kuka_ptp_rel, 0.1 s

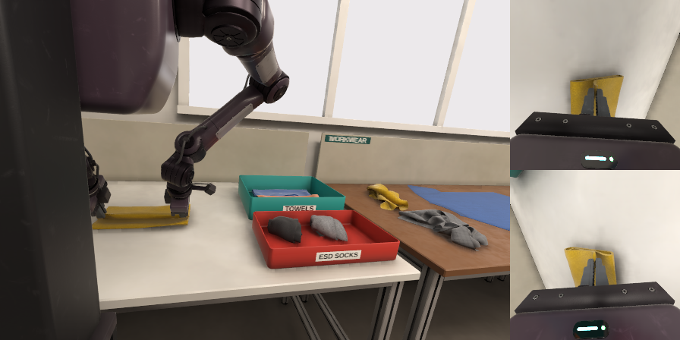R joints 77 30 -136 114 -26 -63 63, 389 -127 861, 58 -1 -82, -82 2 -58, 3. L joints 77 29 -135 113 -27 -62 63, 392 116 863, 57 0 -82, 82 -1 57, 4. Torso joints 859. Base. Camera -341 -193 1191, 95 -21 -23, -20 -98 7

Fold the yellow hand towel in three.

R: PTP_REL {A1 -0.76, A2 0.25, A3 0.02, A4 -0.37, A5 1.46, A6 -0.23, A7 -1.53}
R: GRIP(0.0)
L: PTP_REL {A1 -0.41, A2 -0.10, A3 -0.46, A4 -0.51, A5 1.37, A6 0.00, A7 -0.95}
L: GRIP(0.0)
